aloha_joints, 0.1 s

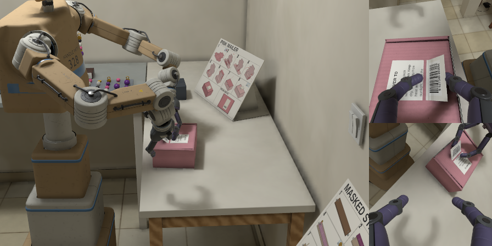R joints 64 45 -64 85 -74 11 83, 411 -206 162, -2 60 -80, 74 55 39, 75, tips 0 -46 146, 0 45 147. L joints 60 22 -76 74 -56 3 127, 413 34 95, -2 -65 -76, -100 5 -2, 33, tips 0 28 146, 0 -21 146. Torso joints 587. Base. Camera 507 -1812 960, -1 91 -41, 100 1 -1
[1.046, 0.386, -1.323, 1.296, -0.974, 0.051, 2.225, 0.26, 0.000, 0.028, 0.146, 0.000, -0.021, 0.146, 1.109, 0.789, -1.122, 1.488, -1.289, 0.200, 1.441, 0.60, 0.000, -0.046, 0.146, 0.000, 0.045, 0.147, 0.587, 0.000, 0.000, 0.000]

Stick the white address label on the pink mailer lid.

[1.093, 0.304, -1.349, 1.101, -1.047, 0.173, 2.207, 0.22, 0.000, 0.023, 0.146, 0.000, -0.021, 0.146, 1.109, 0.789, -1.122, 1.486, -1.289, 0.201, 1.441, 0.59, 0.000, -0.046, 0.146, 0.000, 0.045, 0.147, 0.587, 0.000, 0.000, 0.000]
